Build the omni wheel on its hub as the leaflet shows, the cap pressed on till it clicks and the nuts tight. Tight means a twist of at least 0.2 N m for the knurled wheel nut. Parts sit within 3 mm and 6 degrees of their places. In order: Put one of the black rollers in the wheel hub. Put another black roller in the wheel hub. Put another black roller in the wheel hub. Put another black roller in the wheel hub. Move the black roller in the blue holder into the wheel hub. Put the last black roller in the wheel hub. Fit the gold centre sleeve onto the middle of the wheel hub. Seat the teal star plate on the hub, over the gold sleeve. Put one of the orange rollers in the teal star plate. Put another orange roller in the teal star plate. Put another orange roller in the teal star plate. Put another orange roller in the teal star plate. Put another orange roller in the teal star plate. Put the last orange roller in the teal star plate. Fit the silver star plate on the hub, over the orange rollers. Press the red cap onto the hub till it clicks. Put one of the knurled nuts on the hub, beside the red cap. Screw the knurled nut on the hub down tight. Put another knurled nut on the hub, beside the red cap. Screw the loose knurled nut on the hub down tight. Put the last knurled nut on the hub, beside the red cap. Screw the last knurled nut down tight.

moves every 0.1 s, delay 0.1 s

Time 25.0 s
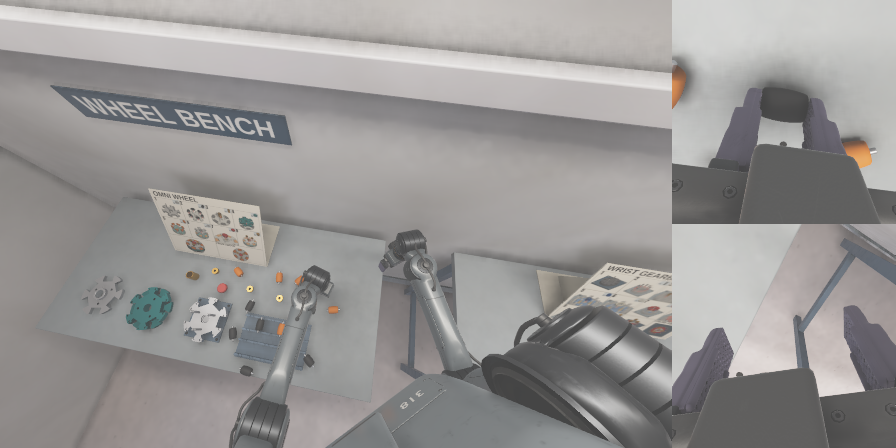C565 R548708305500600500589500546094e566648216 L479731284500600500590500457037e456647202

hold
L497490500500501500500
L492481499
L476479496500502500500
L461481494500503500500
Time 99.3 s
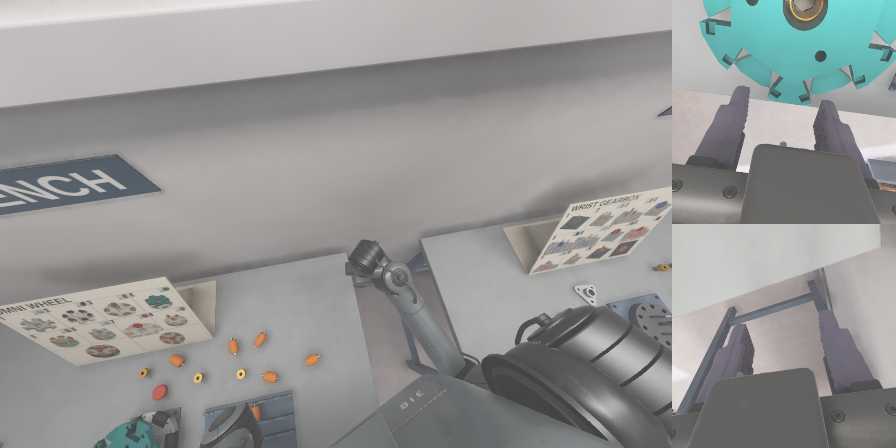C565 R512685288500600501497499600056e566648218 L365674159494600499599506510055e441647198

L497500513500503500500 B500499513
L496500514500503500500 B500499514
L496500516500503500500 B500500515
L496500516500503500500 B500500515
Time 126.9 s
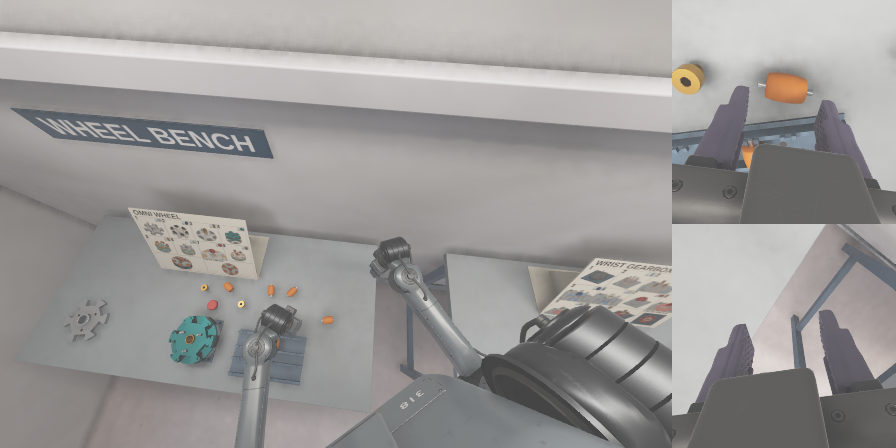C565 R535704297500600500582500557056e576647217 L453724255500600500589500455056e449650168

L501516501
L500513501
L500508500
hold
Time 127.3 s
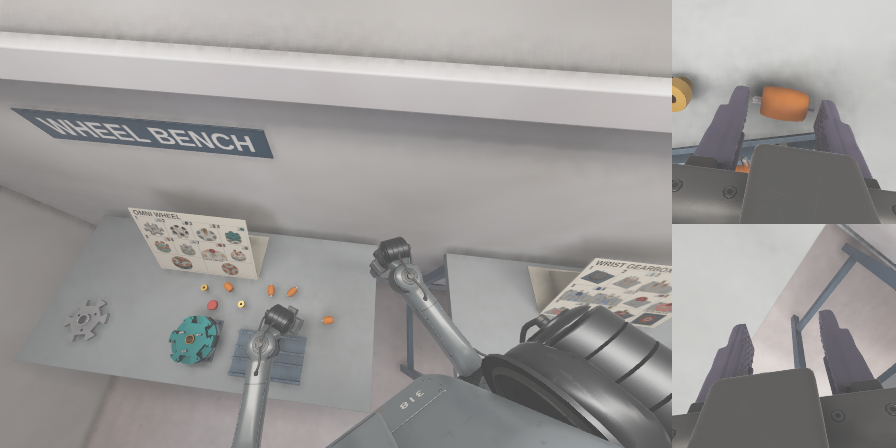C565 R535704297500600500582500557056e576647217 L453731255500600500589500455056e446650170

hold
L500500500500500500468
hold
hold
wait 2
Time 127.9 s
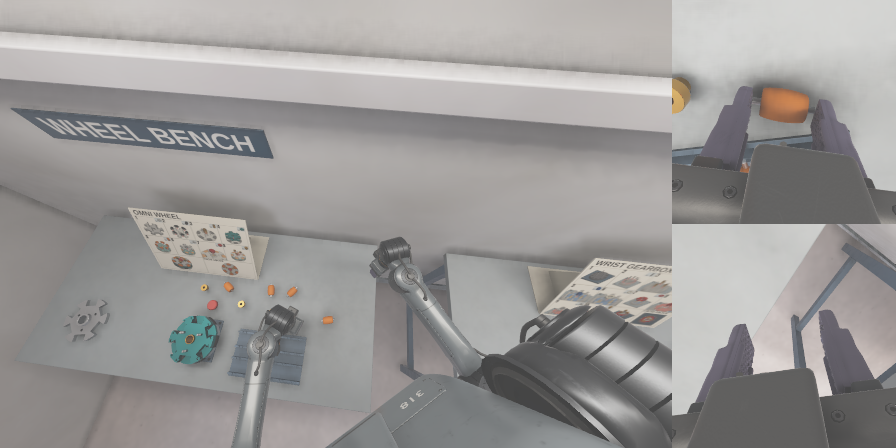C565 R535704297500600500582500557056e576647217 L453731255500600500589500455051e445650170

hold
hold
hold
L497490500
L491481500500499500500
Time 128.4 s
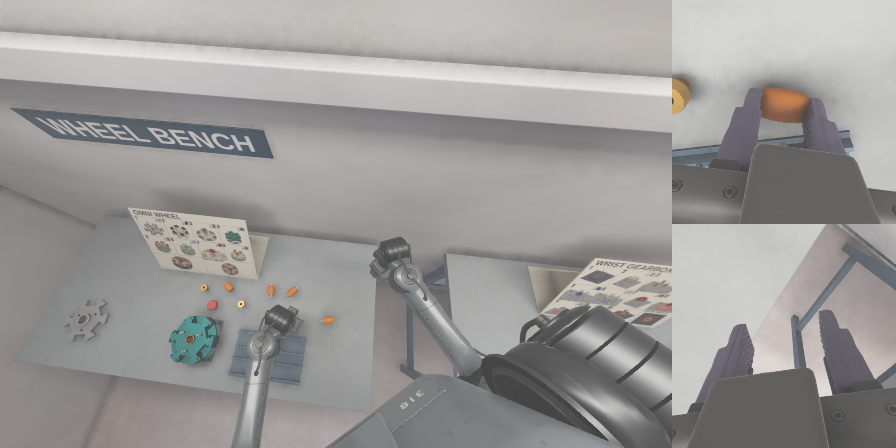C565 R535704297500600500582500557056e576647217 L453731255500600500589500455037e445650170

L475481501499497500500
L458485502499495501500
L450487502500494501500
L449489501500494500500
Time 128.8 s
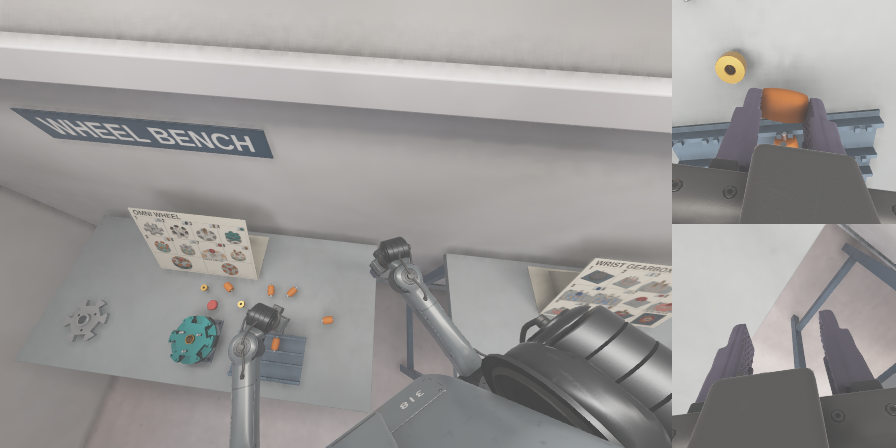C565 R535704297500600500582500557056e576647217 L439723255500600500591500460037e449650170

L449489501500494500500
L448489502500494501500
L448489501500494501500
L448489501500494500500
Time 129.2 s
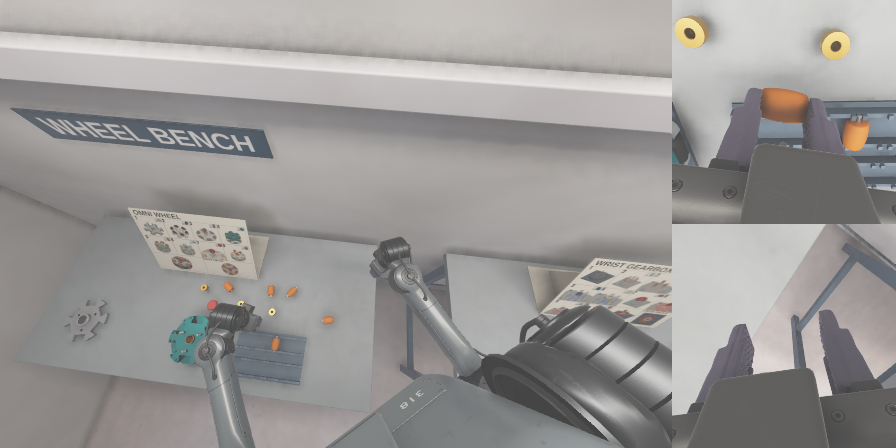C565 R535704297500600500582500557056e576647217 L420719256500600500594500467037e451651176

L448489502500494500500
L448489502500494501500
L448490501500494501500
L448492501500494500500
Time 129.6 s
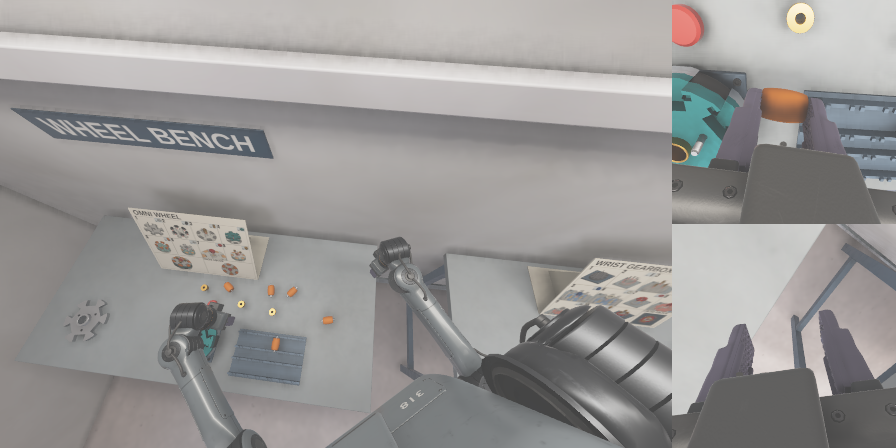C565 R535704297500600500582500557056e576647217 L394714257500600500597500477037e446650186

L449494502500494500500
L451497501500494501500
L463502500500496501500
L477506500500497501500
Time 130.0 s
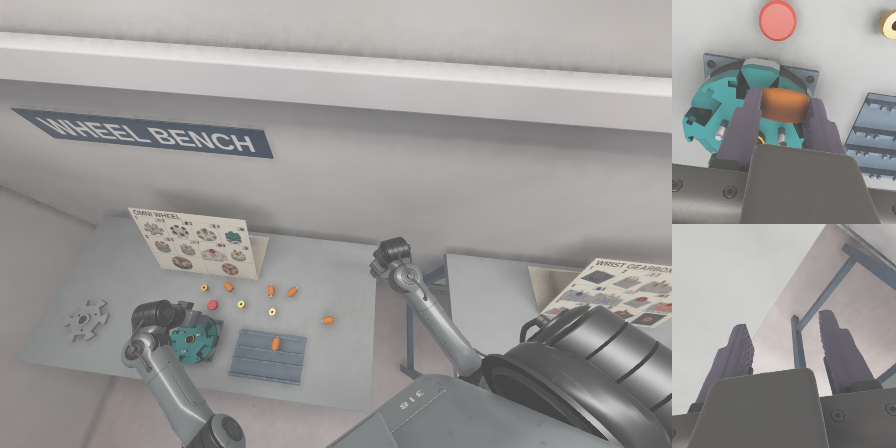C565 R535704297500600500582500557056e576647217 L372712258500600500599500485037e432646194

L490505500
L497501500
hold
hold
L501508501500500499500
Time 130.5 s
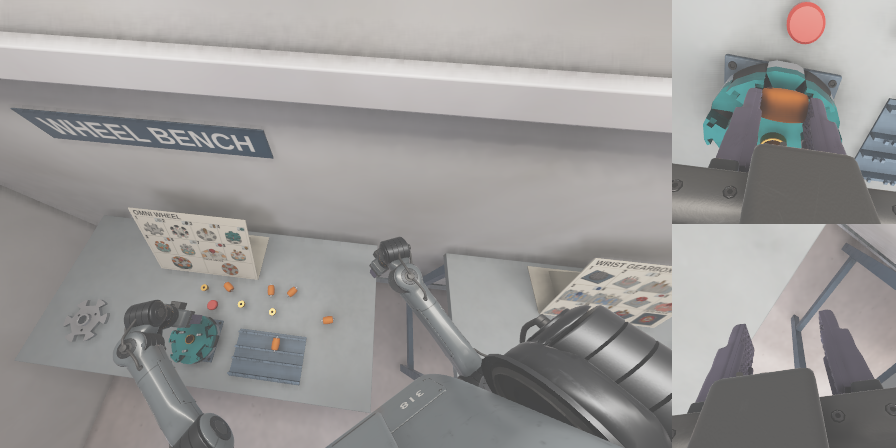C565 R535704297500600500582500557056e576647217 L368714258499600500599501487037e427645195

L501516501
L500515500
L500512500500500500520
L500507500
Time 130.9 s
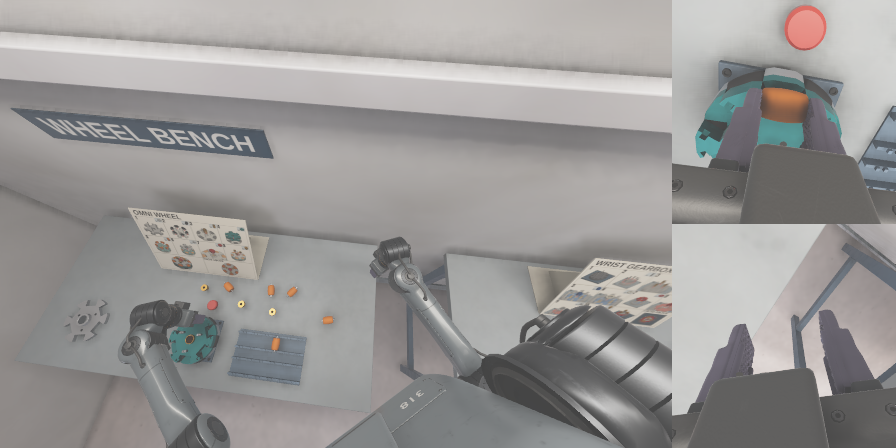C565 R535704297500600500582500557056e576647217 L368718258500600500599500487037e425644194

hold
hold
hold
hold
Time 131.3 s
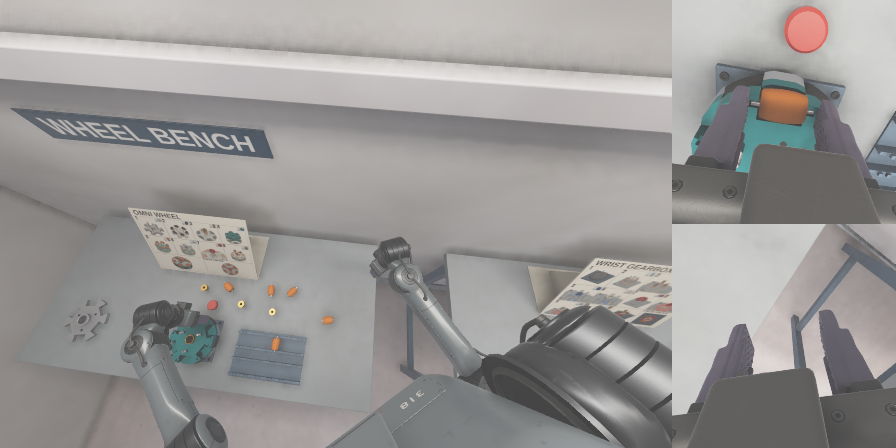C565 R535704297500600500582500557056e576647217 L368720258500600500599500487057e424644194

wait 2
L501491502500502500500
L503483507500504500500
L509486517501509500500
L514493525500515500500
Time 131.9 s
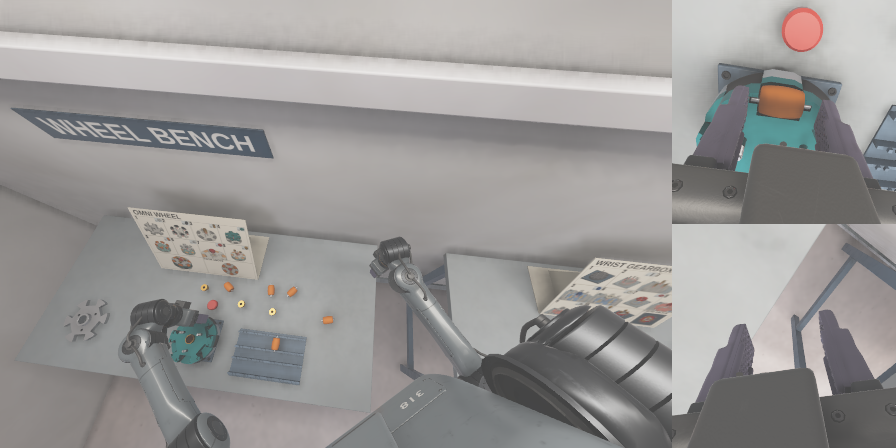C565 R535704297500600500582500557056e576647217 L369717259500600500599500484057e425644195

L516498529500517500500
L516501531500517500500
L517505531500518500500
L517509530500518500500
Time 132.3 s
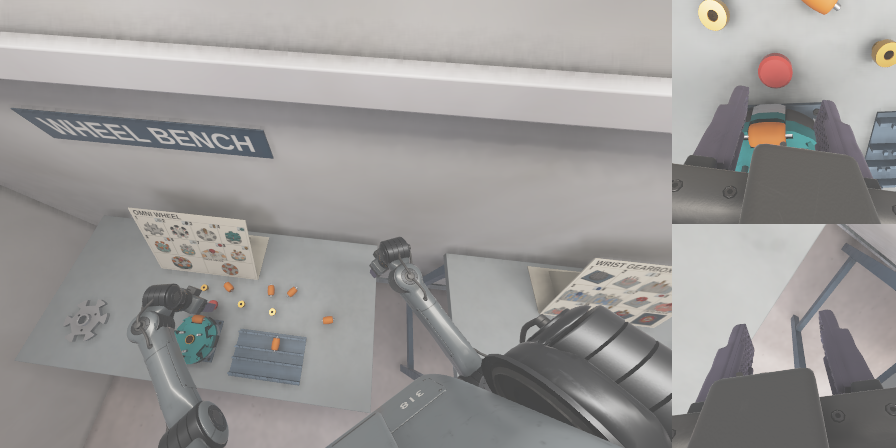C565 R535704297500600500582500557056e576647217 L376715271500600500592500461057e424642201

L516512529500517499500
L515514527501516499500
L511514521501513500500
L508514513500508500500
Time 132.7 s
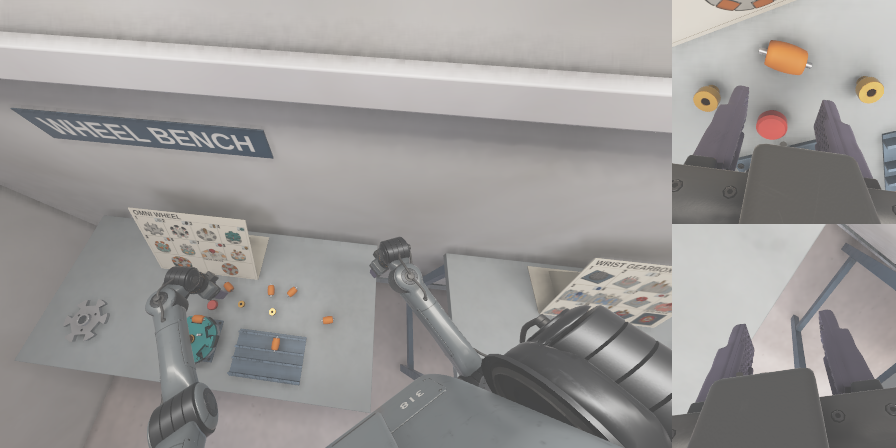C565 R535704297500600500582500557056e576647217 L382719283501600500581499441057e420636211

L504508507500504500500
hold
hold
hold
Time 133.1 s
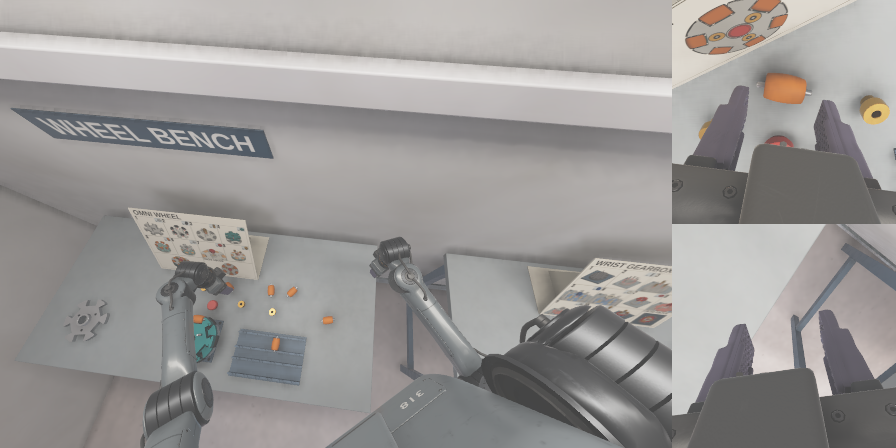C565 R535704297500600500582500557056e576647217 L385724288501600500573499432057e419634215

L500508500
L500516500500500501500
L501517500
L500514500
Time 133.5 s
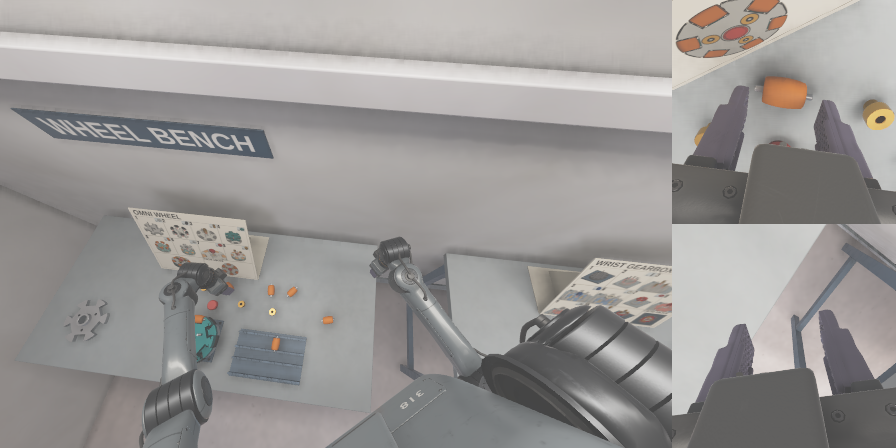C565 R535704297500600500582500557056e576647217 L385726288500600500573500432057e418633216

L500508500
hold
L500500500
L500500499500500500467
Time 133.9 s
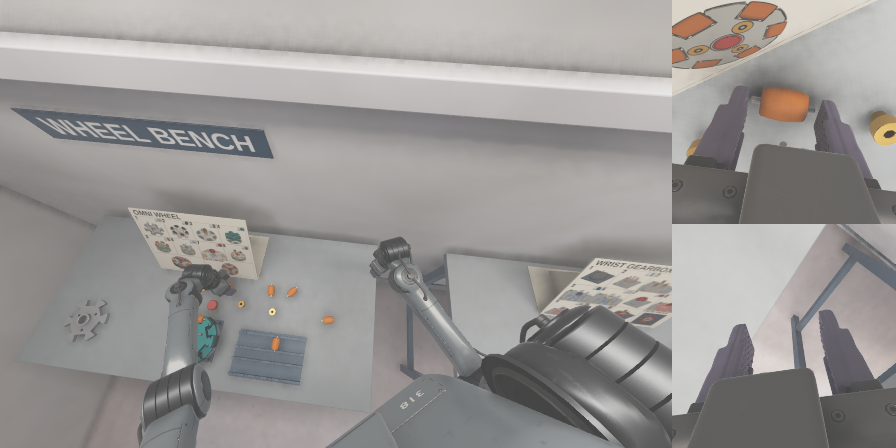C565 R535704297500600500582500557056e576647217 L385731288500600500573500432057e418631219

L500500500
hold
L500500501
hold
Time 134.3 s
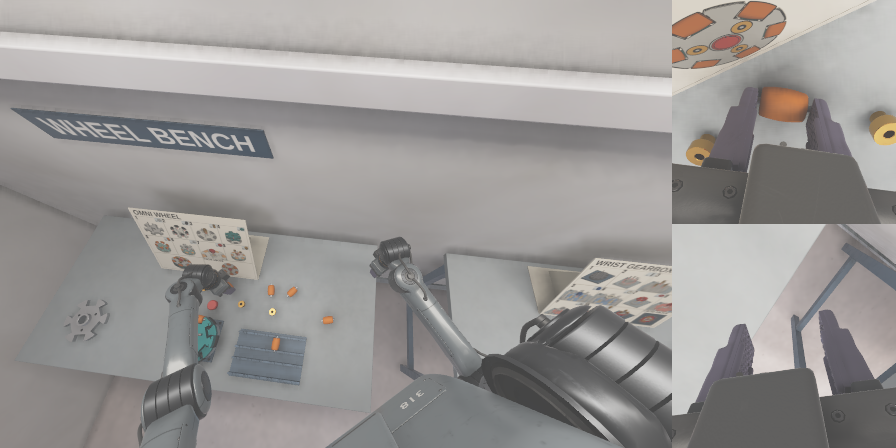C565 R535704297500600500582500557056e576647217 L385731288500600500573500432043e418631219

hold
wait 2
L500490498
L498479493501498500500
L494471481501495499500
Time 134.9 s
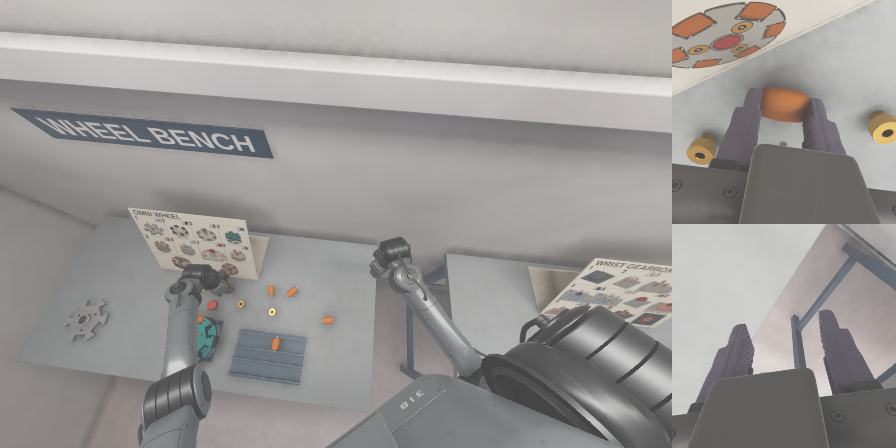C565 R535704297500600500582500557056e576647217 L385730288500600500573500432037e418632217

L490468468500492499500
L486468460499489500500
L485470457499488500500
L484476455499487499500
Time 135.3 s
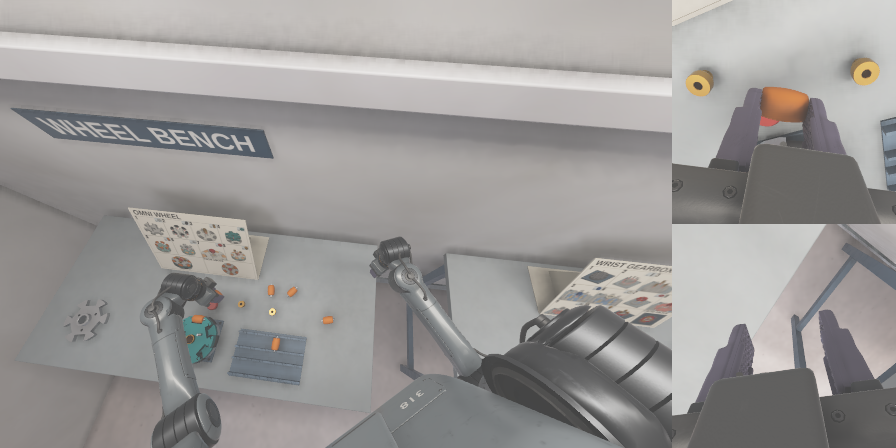C565 R535704297500600500582500557056e576647217 L381716276500600501581501441037e422641203

L483483452499486499500
L483490449499486500500
L484494448500486500500
L483497448500485500500
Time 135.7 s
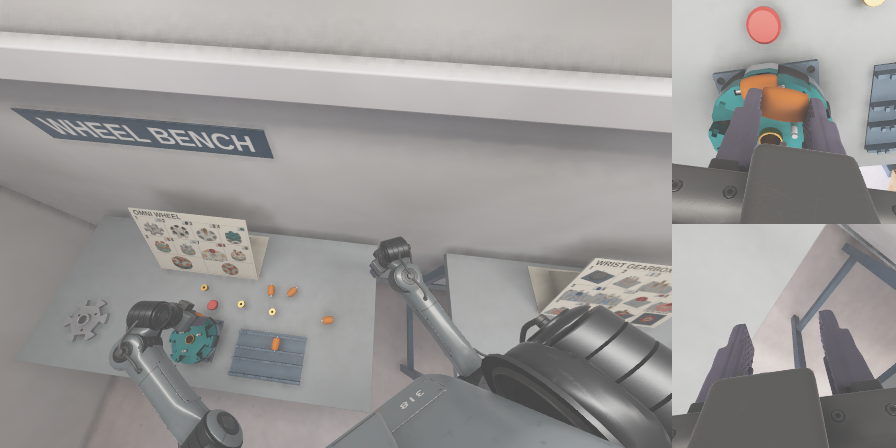C565 R535704297500600500582500557056e576647217 L374708255500600501591500458037e432646195

L483500449499485500500
L484505451499486500500
L486510456500488500500
L490515471500492500500
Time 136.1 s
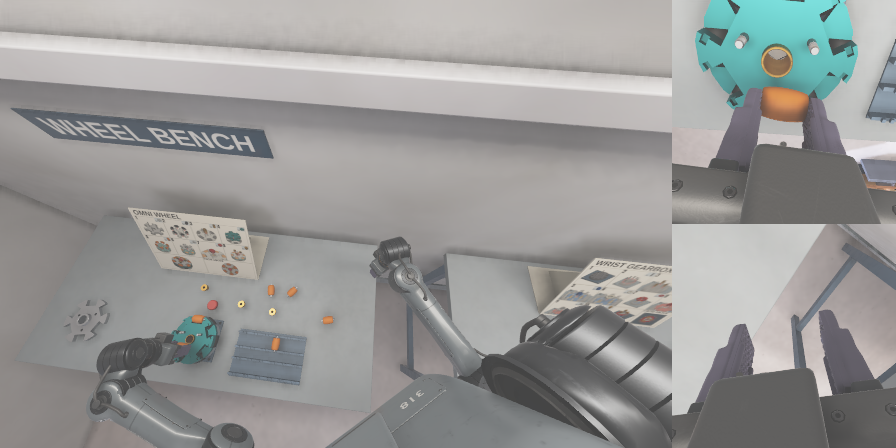C565 R535704297500600500582500557056e576647217 L366708233500600501598500479037e437648189

L495518487
L498512497499499500500
L500505499
hold
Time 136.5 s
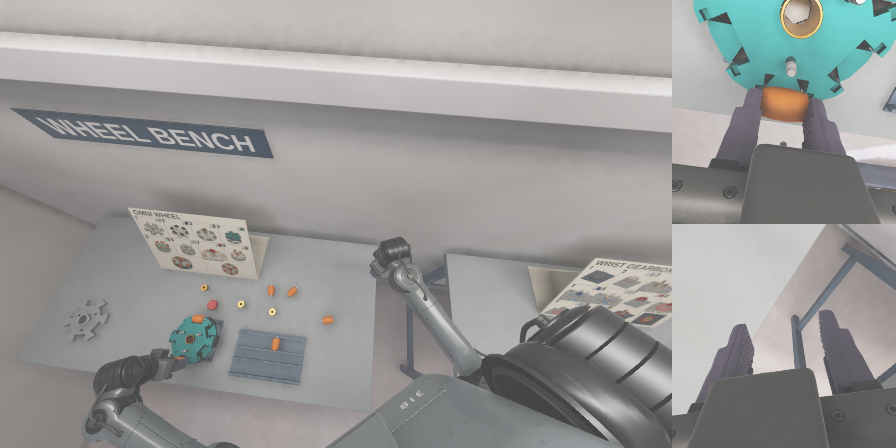C565 R535704297500600500582500557056e576647217 L363714225500600500599500487037e435648182

hold
L501506501
L501512501501500501500
L500513500
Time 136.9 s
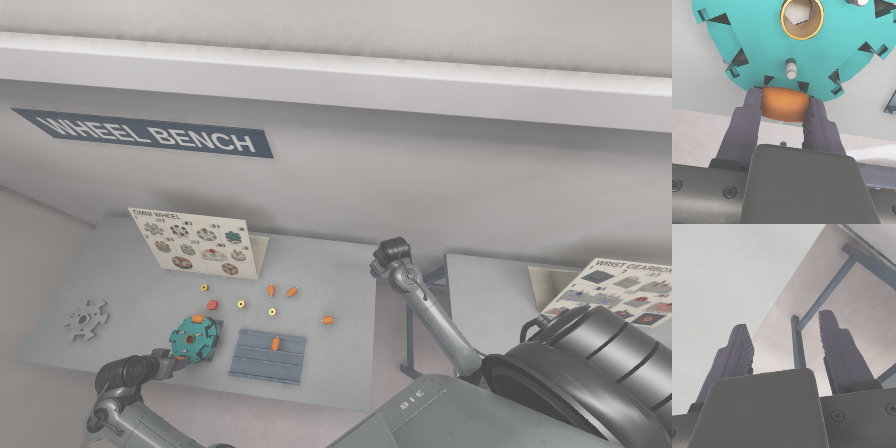C565 R535704297500600500582500557056e576647217 L364716225500600500599500487037e434648181

L500510500500500500520
L500505501
hold
hold
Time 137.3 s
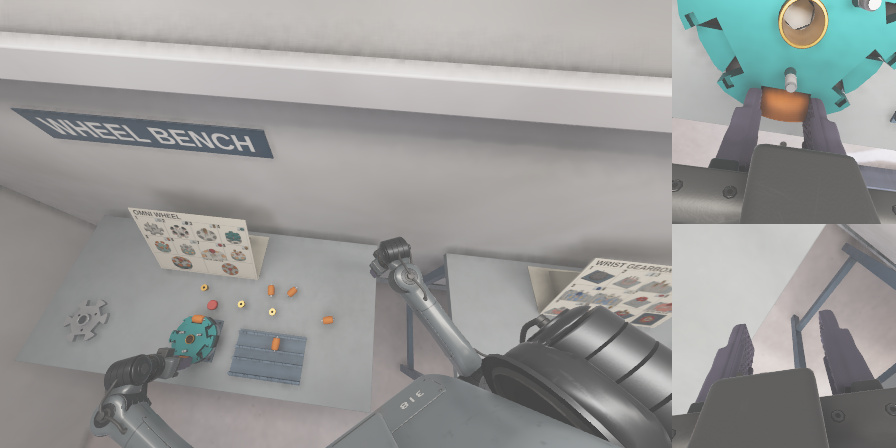C565 R535704297500600500582500557056e576647217 L364720225500600500599500487037e432648178

hold
hold
hold
hold
L503489501
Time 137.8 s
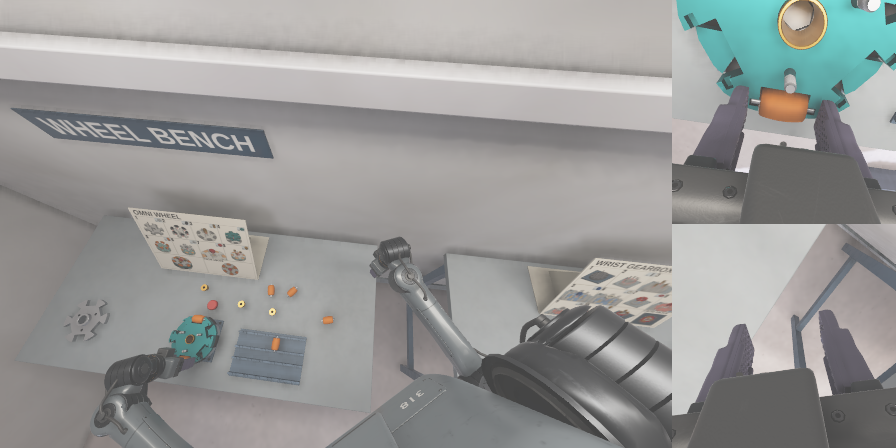C565 R535704297500600500582500557056e576647217 L364720225500600500599500487057e433648178

L509480502500499500500
L525482508500498500500
L542489511499497500500
L552497513499497499500
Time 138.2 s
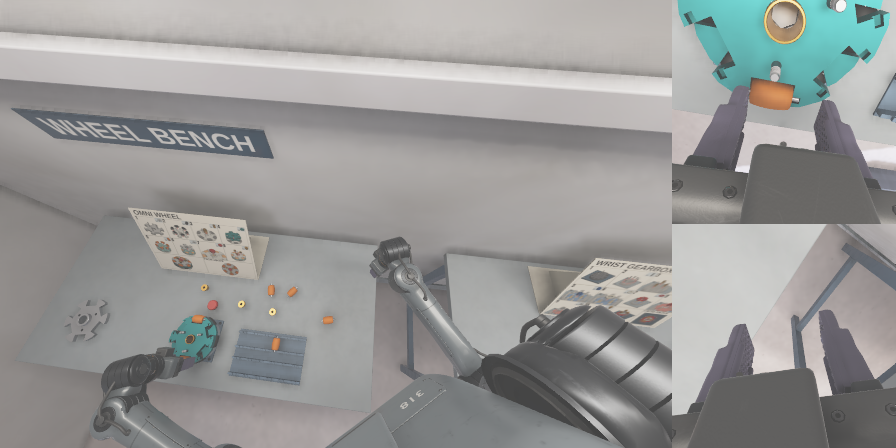C565 R535704297500600500582500557056e576647217 L369714226499600501599501489057e440650182

L554503514500496499500
L553505514500496500500
L553506514500496500500
L553506514500497500500
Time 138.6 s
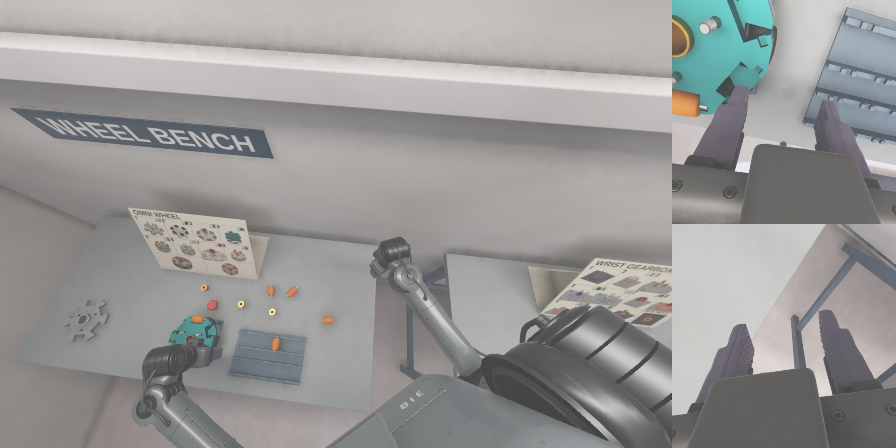C565 R535704297500600500582500557056e576647217 L389713231500600500600500494057e456651177

L553505514500497499500
L552505514501496499500
L552505515501496500500
L553505514500497500500
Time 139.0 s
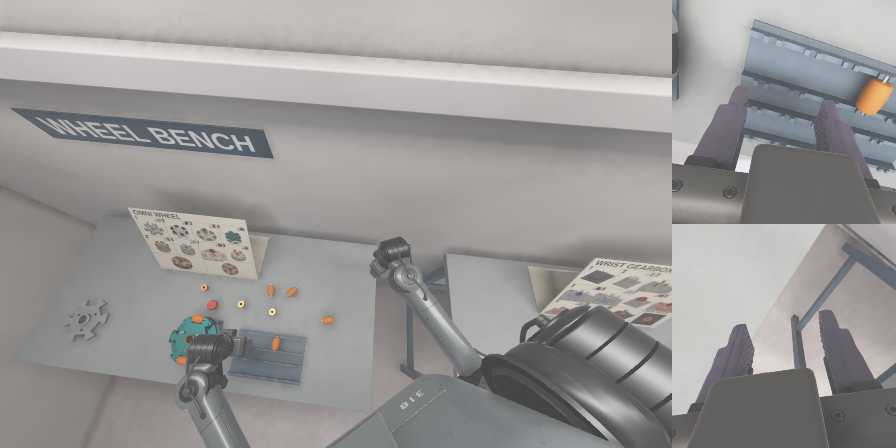C565 R535704297500600500582500557056e576647217 L415716238500600500600500500057e461650166

L553505514500497499500
L553505515500496499500
L553505514500496500500
L552505514500497500500
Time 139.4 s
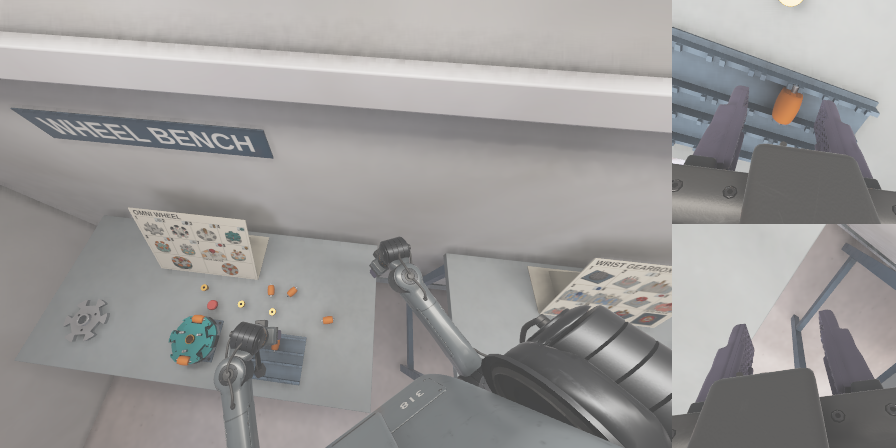C565 R535704297500600500582500557056e576647217 L439718244500600500600500506057e456649159

L552505514501497499500
L553505515501496499500
L553505514500496499500
L551504514500497500500
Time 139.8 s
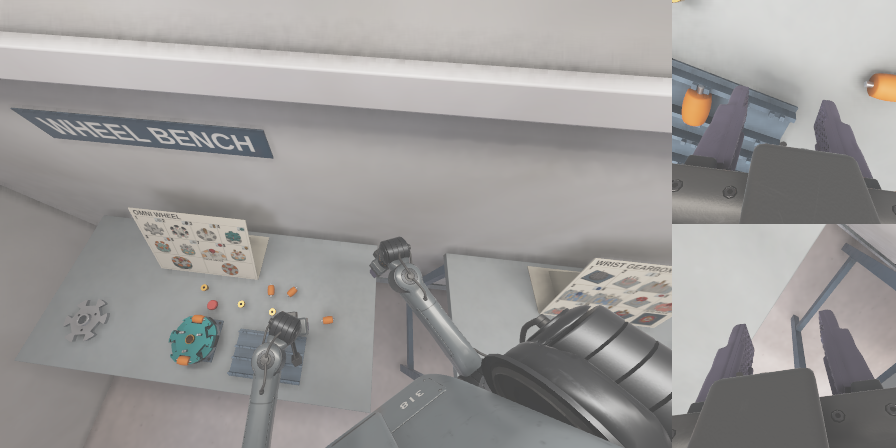C565 R535704297500600500582500557056e576647217 L462720250500600500599500511057e450649163

L549505513500497500500
L537507510
L525508507501499499500
L511505503
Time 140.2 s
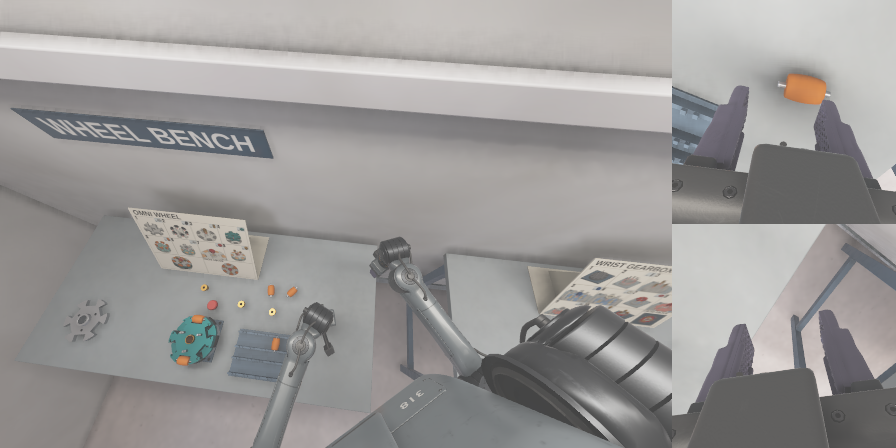C565 R535704297500600500582500557056e576647217 L482723255499600500599501515057e450651173

L503502501
hold
L500500500
L500501500
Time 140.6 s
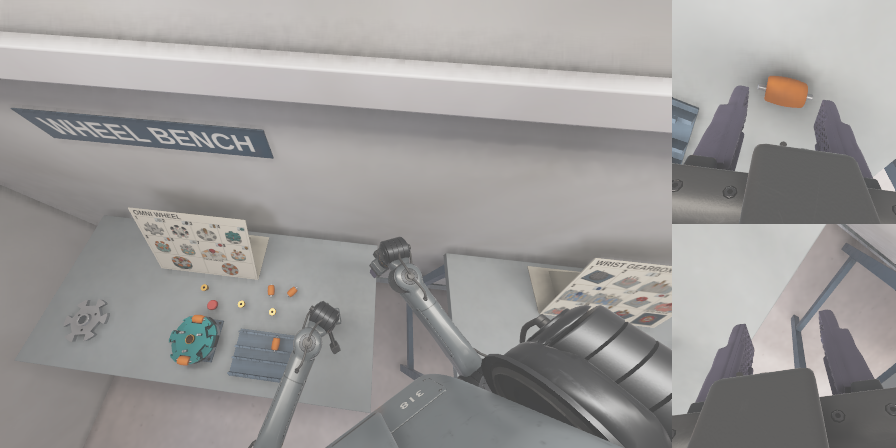C565 R535704297500600500582500557056e576647217 L485724256500600500599500516057e450651175

L501507499499501500500
L502513499499503500500
L502515499500503500500
L501513499500502500500
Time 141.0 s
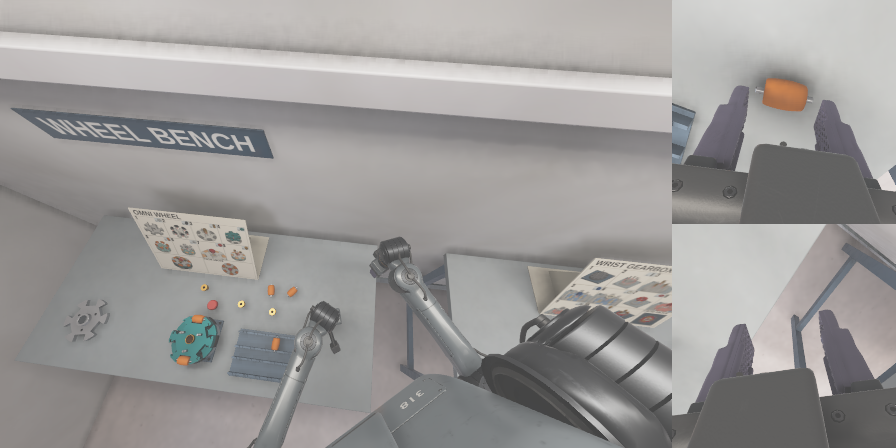C565 R535704297500600500582500557056e576647217 L486727256500600500599500514057e450651176

L500508499
hold
hold
L499500500500500500467
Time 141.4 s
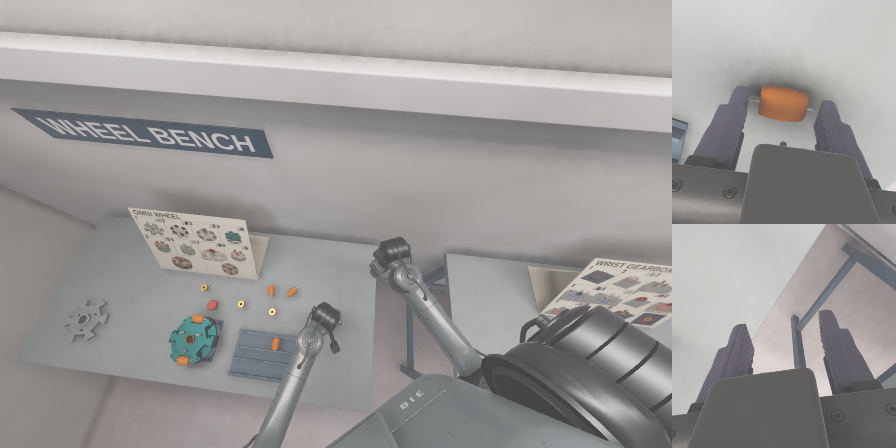C565 R535704297500600500582500557056e576647217 L486731256500600500599500512057e450651177

hold
L500500500
hold
hold
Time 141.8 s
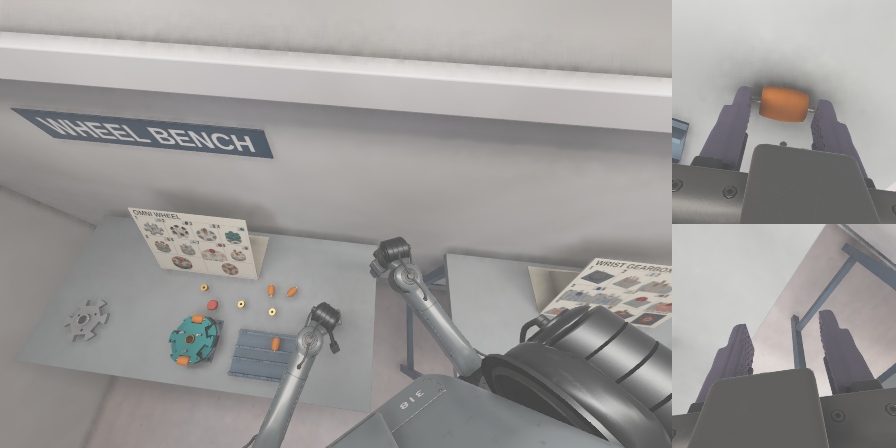C565 R535704297500600500582500557056e576647217 L486731256500600500599500512044e450651177

hold
hold
hold
L496491499500499499500
L490482498501498499500
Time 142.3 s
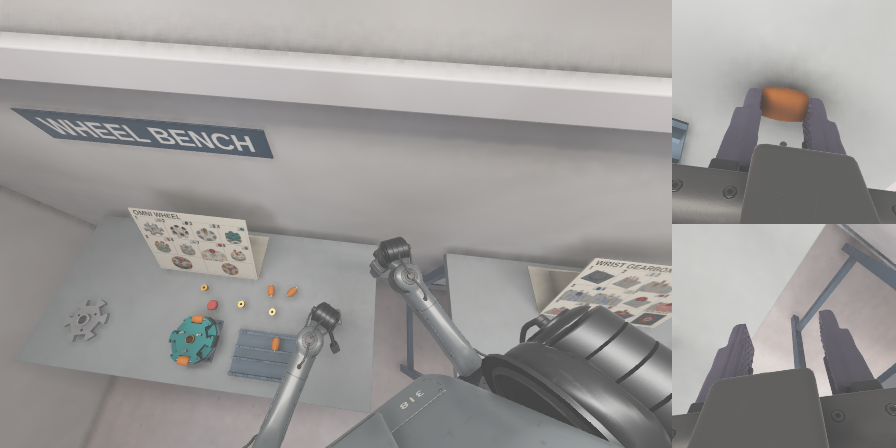C565 R535704297500600500582500557056e576647217 L486731256500600500599500512037e450651177

L474483493500495500500
L459488490500491501500
L451491488500489500500
L449493487500489500500
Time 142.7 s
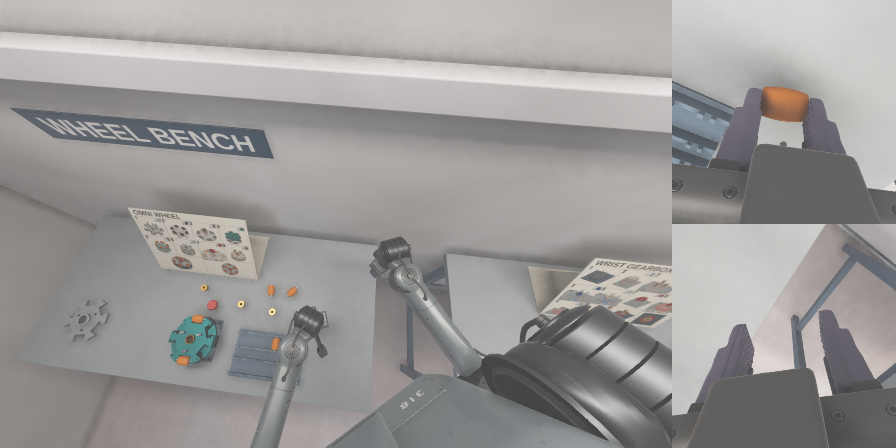C565 R535704297500600500582500557056e576647217 L472724253500600500598499522037e449650169

L449494487500489500500
L449493488500489501500
L449493489500489501500
L449493489500489501500
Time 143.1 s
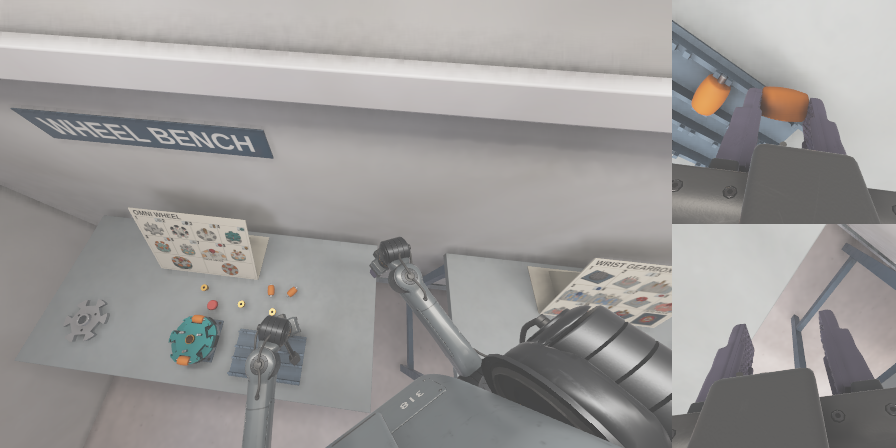C565 R535704297500600500582500557056e576647217 L453721248501600500593499536037e454649159

L449494488499489500500
L449494487499489500500
L449493488500489501500
L449493488500489501500
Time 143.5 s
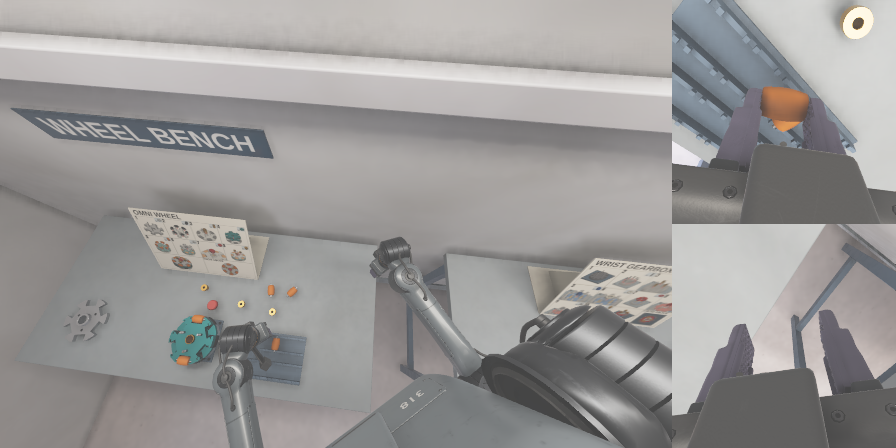C565 R535704297500600500582500557056e576647217 L427718242501600500584499553037e461649160

L448493488500489500500
L449493489500489500500
L449493489499489501500
L449493488499489501500
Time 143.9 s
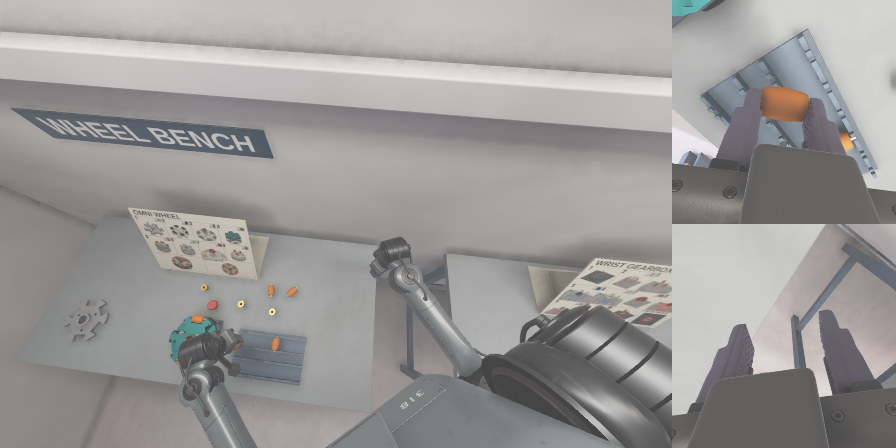C565 R535704297500600500582500557056e576647217 L404715237501600500574499567037e463650169

L449493488500490501500
L453495489500490500500
L464500492500492500500
L477504495500495501500
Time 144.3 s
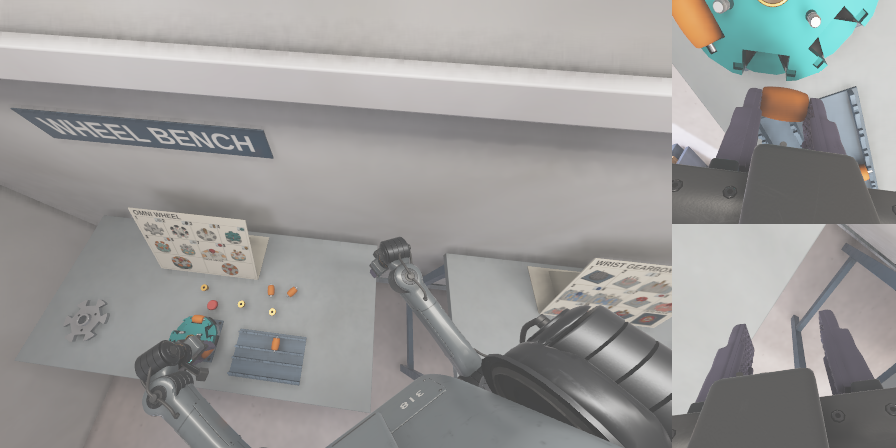C565 R535704297500600500582500557056e576647217 L383713232501600500563499578037e456651178

L489504497
hold
L500500500500500500500
hold
L501501500
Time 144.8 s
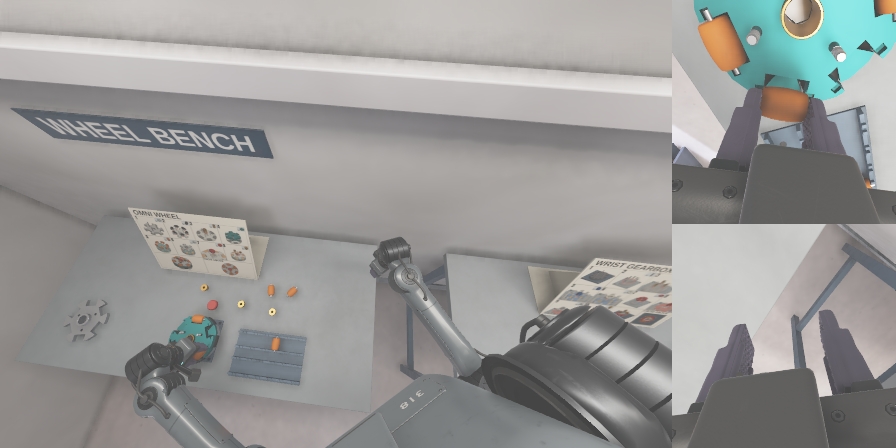C565 R535704297500600500582500557056e576647217 L379714231500600500561500579037e452651180

L501507501
L501513501
L500513501
L500510500500500500520
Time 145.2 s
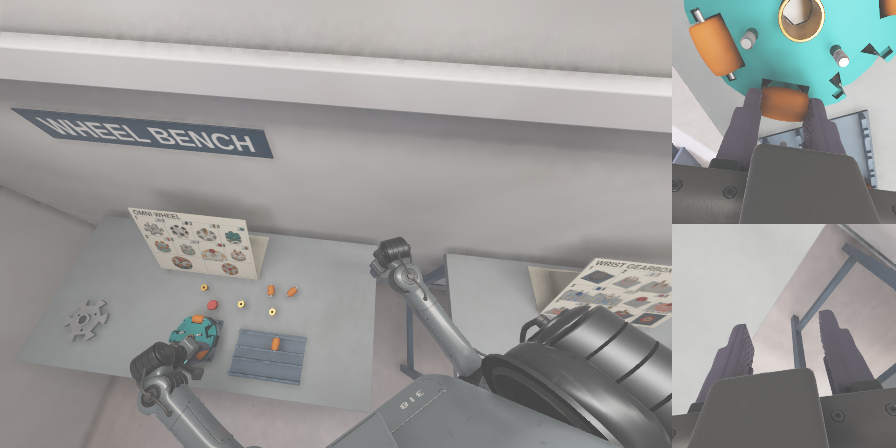C565 R535704297500600500582500557056e576647217 L379718231500600500561500579037e451651179

L500506500
hold
hold
hold
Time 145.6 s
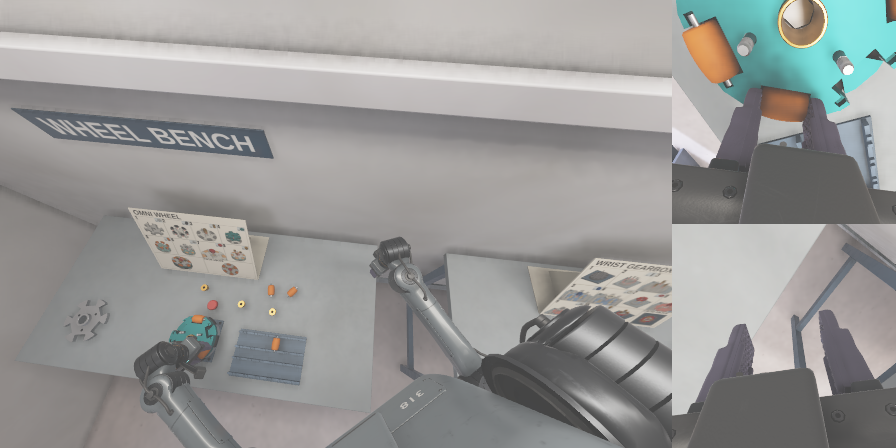C565 R535704297500600500582500557056e576647217 L379720231500600500561500579039e450651178

L500500500
hold
hold
hold
L503491503
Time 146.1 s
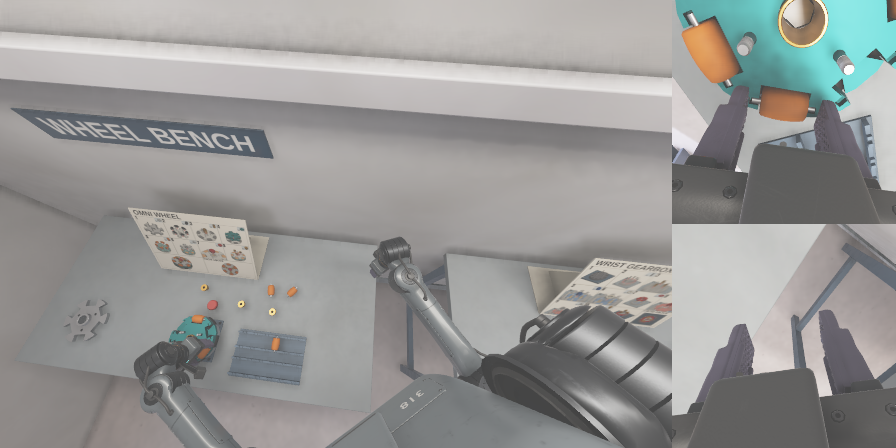C565 R535704297500600500582500557056e576647217 L379720231500600500561500579057e450651178

L509483507
L522487517499501500500
L535495526499502500500
L541500531500503500500
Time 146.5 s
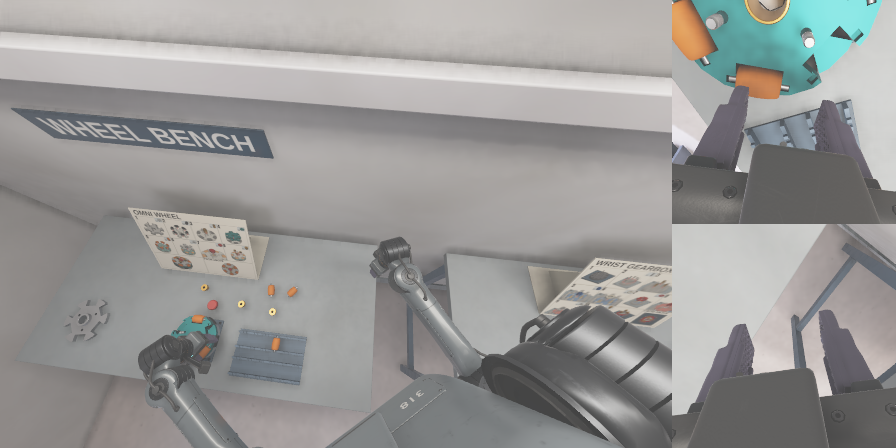C565 R535704297500600500582500557056e576647217 L386715236500600499562500579057e453651178

L542502531
L542504531500502500500
L542505532500503500500
L542506531
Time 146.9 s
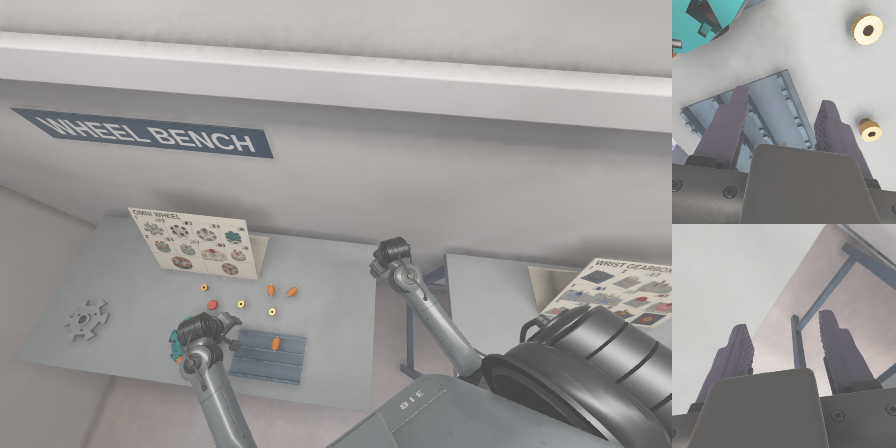C565 R535704297500600500582500557056e576647217 L405716250500600499564501577057e455651176

L543506532501502500500
L542506532501503500500
L542506531500503499500
L542506531500502499500
